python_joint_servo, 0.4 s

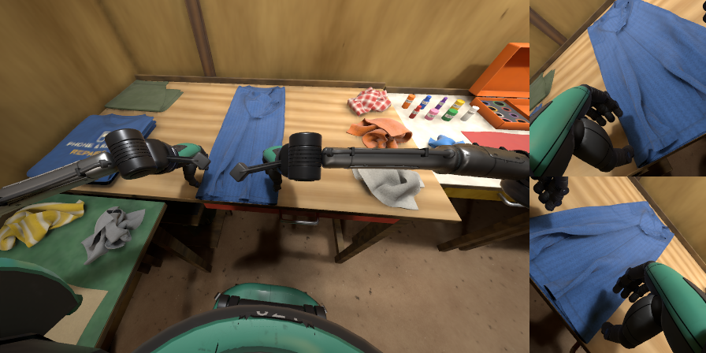R joints 87 34 -94 124 40 -76 76, 421 20 889, 2 1 -100, 94 35 2, 46, tips 15 17 124, 21 77 125, 4 78 125, -12 78 122, -28 80 109. L joints 28 74 -34 139 38 -72 60, 418 225 887, 2 0 -100, -100 2 -2, 45, tips 15 -17 124, 21 -77 125, 4 -77 125, -13 -78 122, -28 -79 109. Torso joints 239. Base. Head 6 46. Camera 135 9 1282, 59 7 -80, 10 -99 -1
right.servo_j([1.515, 0.592, -1.640, 2.168, 0.701, -1.319, 1.333])
right.gripper.move(0.046)
right.move_thumb(0.015, 0.017, 0.124)
right.move_index(0.021, 0.077, 0.125)
right.move_middle(0.004, 0.078, 0.125)
right.move_ring(-0.012, 0.078, 0.122)
right.move_little(-0.028, 0.080, 0.109)
left.servo_j([0.481, 1.295, -0.600, 2.430, 0.659, -1.250, 1.044])
left.gripper.move(0.045)
left.move_thumb(0.015, -0.017, 0.124)
left.move_index(0.021, -0.077, 0.125)
left.move_middle(0.004, -0.077, 0.125)
left.move_ring(-0.013, -0.078, 0.122)
left.move_little(-0.028, -0.079, 0.109)
torso.move(0.239)
base.move(0.000, 0.000, 0.000)
head.move(0.101, 0.799)

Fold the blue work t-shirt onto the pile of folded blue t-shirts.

right.servo_j([1.522, 0.580, -1.649, 2.163, 0.693, -1.325, 1.352])
right.move_thumb(0.015, 0.016, 0.124)
left.servo_j([0.476, 1.303, -0.599, 2.436, 0.659, -1.256, 1.056])
left.move_little(-0.028, -0.080, 0.109)
